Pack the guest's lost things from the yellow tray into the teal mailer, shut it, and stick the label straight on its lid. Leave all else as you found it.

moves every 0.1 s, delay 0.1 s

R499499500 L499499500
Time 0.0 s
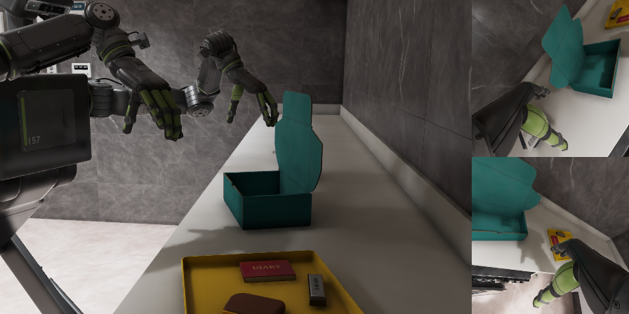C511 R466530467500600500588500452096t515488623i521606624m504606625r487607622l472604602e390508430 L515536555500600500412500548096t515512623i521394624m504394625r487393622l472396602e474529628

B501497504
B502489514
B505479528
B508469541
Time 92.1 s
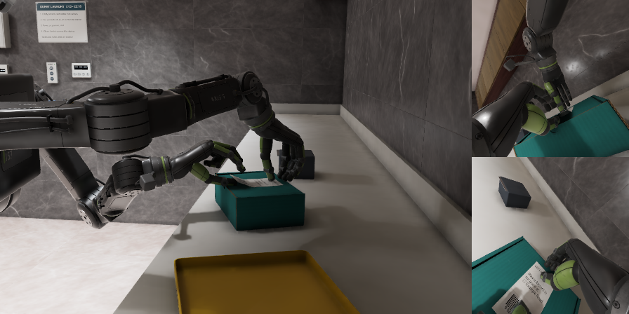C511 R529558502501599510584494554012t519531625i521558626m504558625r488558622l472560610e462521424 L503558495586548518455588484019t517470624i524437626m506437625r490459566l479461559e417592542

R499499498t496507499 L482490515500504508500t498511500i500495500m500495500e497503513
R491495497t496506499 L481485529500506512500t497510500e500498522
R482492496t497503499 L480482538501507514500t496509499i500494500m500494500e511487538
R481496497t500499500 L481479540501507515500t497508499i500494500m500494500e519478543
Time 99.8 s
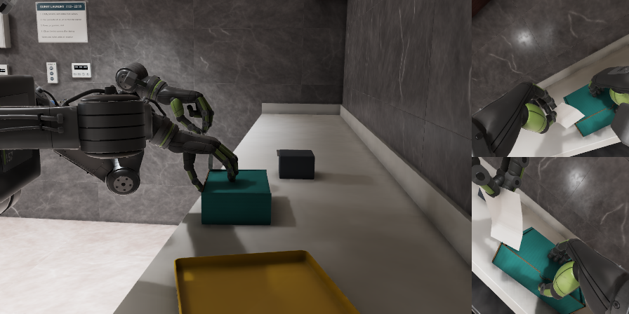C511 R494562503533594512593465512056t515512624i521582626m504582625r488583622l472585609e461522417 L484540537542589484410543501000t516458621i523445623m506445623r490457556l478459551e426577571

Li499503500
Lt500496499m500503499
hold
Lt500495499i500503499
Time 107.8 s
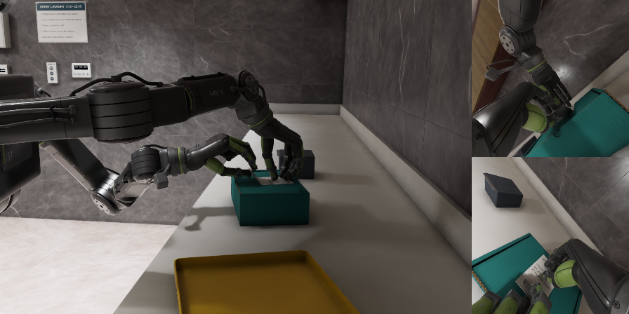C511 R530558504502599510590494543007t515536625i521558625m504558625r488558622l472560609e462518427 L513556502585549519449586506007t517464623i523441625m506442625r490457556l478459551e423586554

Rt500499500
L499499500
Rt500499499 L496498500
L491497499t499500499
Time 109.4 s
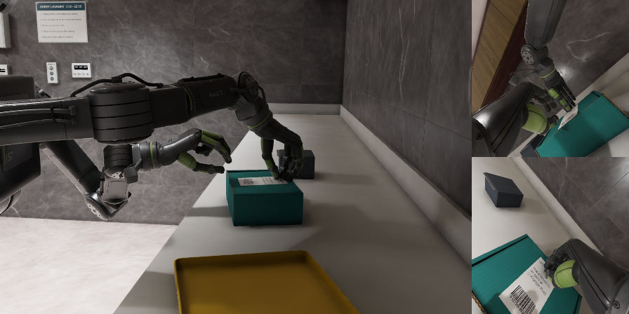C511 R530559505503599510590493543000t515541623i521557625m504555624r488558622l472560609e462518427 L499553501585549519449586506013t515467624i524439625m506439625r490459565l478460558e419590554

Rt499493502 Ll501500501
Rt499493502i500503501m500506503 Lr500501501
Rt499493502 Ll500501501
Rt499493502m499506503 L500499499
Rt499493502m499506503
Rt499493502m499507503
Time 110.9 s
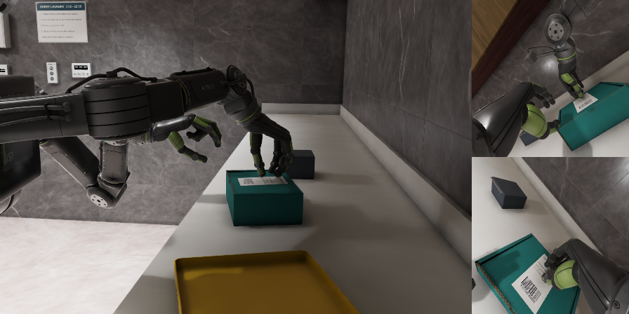C511 R521557504502600510590494543010t515533625i521557625m504560626r488558622l472560609e461516422 L489547523573569500431573501039t515480624i524426625m506426625r490460566l479461560e414584575

R494509500500500500500 L494482541500504514500
R498507500t500501500 L495482541501504514500t500510500i500491500m500491500
L496481541501504514500t500508500i500492500m500492500
R500502499 L497485531500503511500
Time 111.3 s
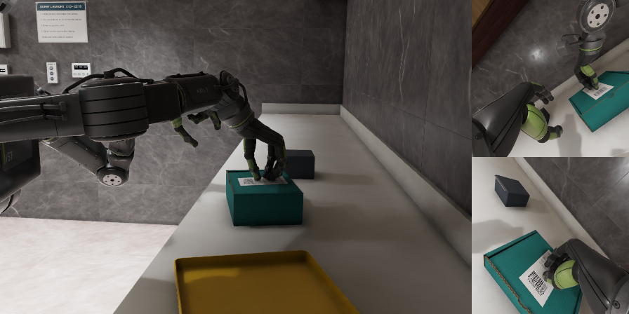C511 R520559504502600510590494543007t515536624i521558625m504558625r488558622l472560609e461516421 L486539544555583496417555506064t515492624i524414625m506414625r490460566l479461560e416572589

R500497500 L498493514m500498500
R494492499
R483489497
R477494496
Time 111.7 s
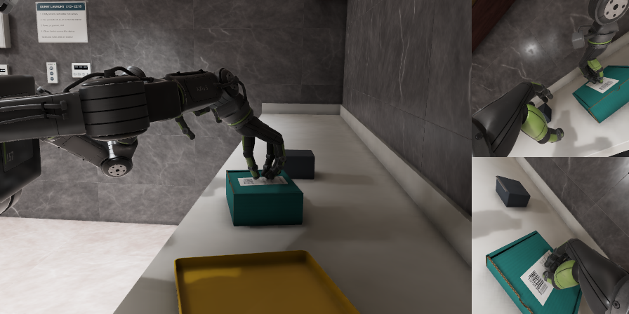C511 R516556504502600509590494543007t515536624i521558625m504558625r488558622l472560609e461515419 L486539546553585495415553506066t515494624i524413625m506413625r490460566l479461560e416569592

R479503498
R487509498 L499499499
R495510499
R499507499
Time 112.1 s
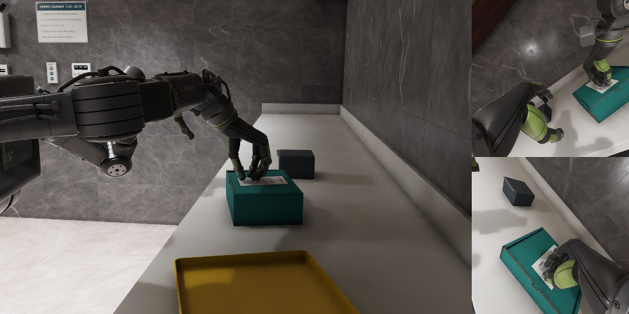C511 R511559503503600510590494543008t515535624i521558625m504558625r488558622l472560609e460516416 L485539545553585495416553506066t515494624i524413625m506413625r490460566l479461560e416569592

R500505499
hold
hold
hold
R499494497t500495500i500505500m500504500r500505500l500505500
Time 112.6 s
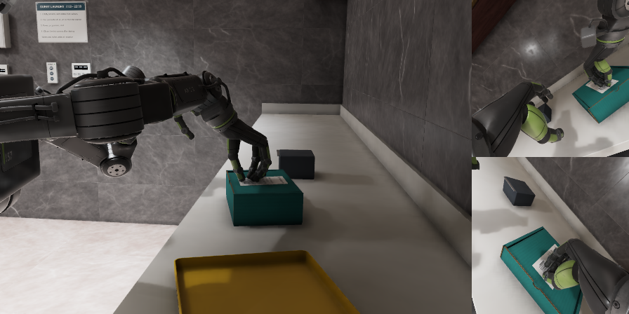C511 R511559503502599510590494543007t515536624i521558625m504558625r488558622l472560609e460516416 L485539545553585496416553506066t515494624i524413625m506413625r490460566l479461560e416569592

R497482493t500492500i500507500m500506500r500507500l500507500e497488494
R495469488t500488500i500511501m500511501r500509500l500509500e495482490
R490465481t500495500i500505500m500505500r500505500l500505500e493482484
R485469471t500492500i500508500m500509500r500509500l500508500
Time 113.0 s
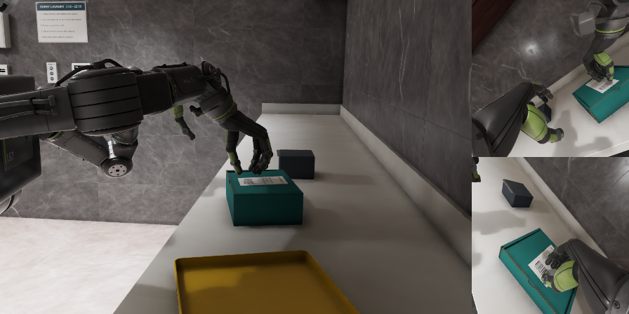C511 R509549498502600509590494543027t515526624i521567625m504568625r488567622l473569609e458510412 L486539545553585495415553506066t515494624i524413625m506413625r490460566l479461560e416569592

R482476462t500496500i500504500m500504500r500505500l500505500
R480482457t500492500i500508500m500508500r500508500l500508500
R479484456t500496500i500505500m500504500l500505500
R479483456500500501500t500493500i500507500m500507500r500507500l500507500
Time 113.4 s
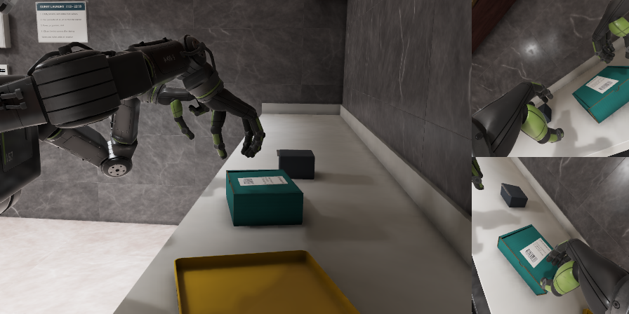C511 R502541483503600509590493543040t515519624i521574625m504574625r488575622l473577609e451508395 L485539545553585495416553506066t515494624i524413625m506413625r490460566l479461560e416569592

R480484457l500504500e476497463
R483487464t500494500i500505500m500505500r500505500l500505500e478497470
R486490473m500503500
R492494484
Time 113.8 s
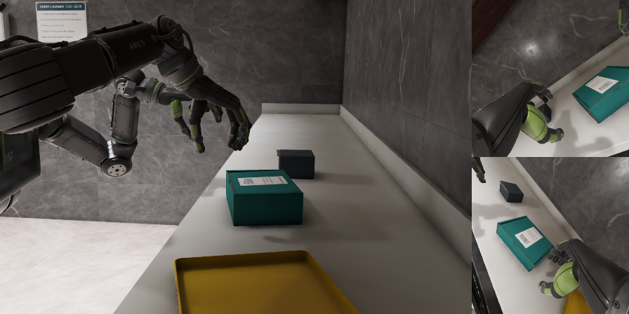C511 R494535465503600509590494543054t515512624i521581625m504581625r488582622l473584609e442507381 L485539545553585496416553506066t515494624i524413625m506413625r490460566l479461560e416569592

R496496493i500501500
R499498498
hold
R499499500
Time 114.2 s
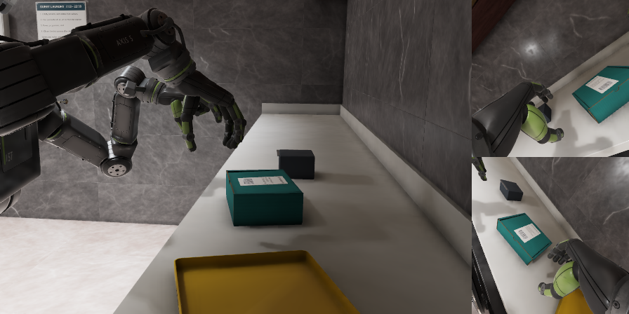C511 R494534463502600509590494543055t515512624i521582625m504582625r488582622l473585609e441507380 L486539545553585496415553506066t515494624i524413625m506413625r490460566l479461560e416569592

hold
hold
hold
hold
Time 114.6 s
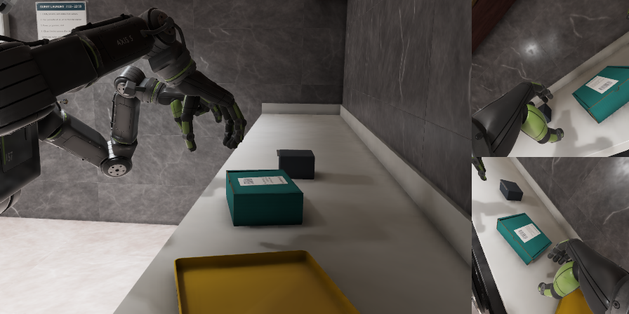C511 R493534463502600509590494543055t515511624i521582625m504582625r488582622l473585609e441507380 L485539545553585496416553506066t515494624i524413625m506413625r490460566l479461560e416569592

hold
hold
hold
hold
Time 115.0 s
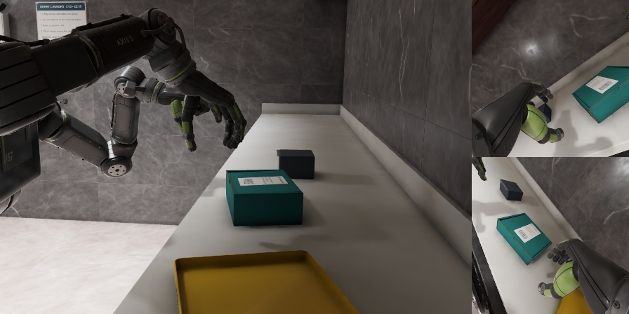C511 R493534463502600509590494543055t515511624i521582625m504582625r488582622l473585609e441507380 L485539545553585496416553506066t515494624i524413625m506413625r490460566l479461560e416569592

done
